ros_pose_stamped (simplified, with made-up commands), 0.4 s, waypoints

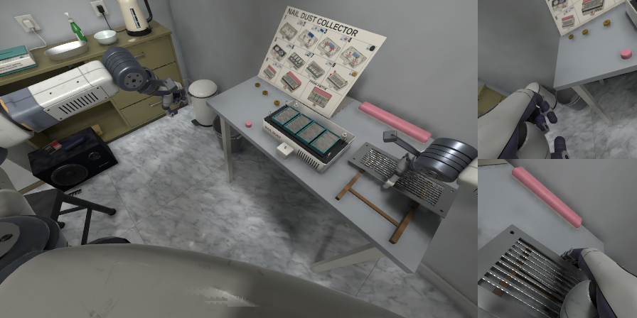R 534 -386 22, 2 -2 -100, 82 -57 3, 96, tips 15 -21 118, 22 116 119, 4 114 121, -12 115 117, -28 107 101. L 558 342 103, 0 0 -100, -99 13 0, 11, tips 17 -29 106, 18 -66 108, 7 -43 74, -10 -40 66, -21 -40 59. Base. Head 14 54. Camera 121 18 522, 56 14 -81, 25 -97 0
right_pose: {position: {x: 0.5336, y: -0.3864, z: 0.0219}, orientation: {x: 0.887, y: 0.461, z: 0.005, w: 0.012}}
right_gripper: {position: 0.0960}
right_thumb: {thumb_x: 0.0149, thumb_y: -0.0205, thumb_z: 0.1181}
right_index: {index_x: 0.0215, index_y: 0.1161, index_z: 0.1187}
right_middle: {middle_x: 0.0039, middle_y: 0.1141, middle_z: 0.1205}
right_ring: {ring_x: -0.0122, ring_y: 0.1155, ring_z: 0.1166}
right_little: {little_x: -0.0282, little_y: 0.1068, little_z: 0.1005}
left_pose: {position: {x: 0.5577, y: 0.3420, z: 0.1033}, orientation: {x: 0.658, y: -0.753, z: 0.000, w: 0.001}}
left_gripper: {position: 0.0109}
left_thumb: {thumb_x: 0.0172, thumb_y: -0.0285, thumb_z: 0.1064}
left_index: {index_x: 0.0175, index_y: -0.0657, index_z: 0.1076}
left_middle: {middle_x: 0.0065, middle_y: -0.0432, middle_z: 0.0738}
left_ring: {ring_x: -0.0099, ring_y: -0.0401, ring_z: 0.0660}
left_little: {little_x: -0.0210, little_y: -0.0395, little_z: 0.0594}
base: {forward: 0.0000, left: 0.0000, turn_left: 0.000}
head: {pan: 0.249, tilt: 0.949}

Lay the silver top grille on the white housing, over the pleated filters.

right_pose: {position: {x: 0.5427, y: -0.3570, z: 0.1067}, orientation: {x: 0.887, y: 0.461, z: 0.010, w: 0.013}}
right_thumb: {thumb_x: 0.0145, thumb_y: -0.0156, thumb_z: 0.1194}
right_index: {index_x: 0.0213, index_y: 0.1092, index_z: 0.1216}
right_middle: {middle_x: 0.0039, middle_y: 0.1122, middle_z: 0.1207}
right_ring: {ring_x: -0.0117, ring_y: 0.1141, ring_z: 0.1170}
right_little: {little_x: -0.0282, little_y: 0.1072, little_z: 0.1002}
left_pose: {position: {x: 0.5573, y: 0.3423, z: 0.1035}, orientation: {x: 0.658, y: -0.753, z: 0.000, w: 0.001}}
left_gripper: {position: 0.0110}
left_thumb: {thumb_x: 0.0174, thumb_y: -0.0276, thumb_z: 0.1062}
left_index: {index_x: 0.0173, index_y: -0.0661, index_z: 0.1073}
left_middle: {middle_x: 0.0065, middle_y: -0.0432, middle_z: 0.0739}
left_ring: {ring_x: -0.0100, ring_y: -0.0400, ring_z: 0.0656}
left_little: {little_x: -0.0215, little_y: -0.0395, little_z: 0.0587}
base: {forward: 0.0000, left: 0.0000, turn_left: -0.001}
head: {pan: 0.249, tilt: 0.947}
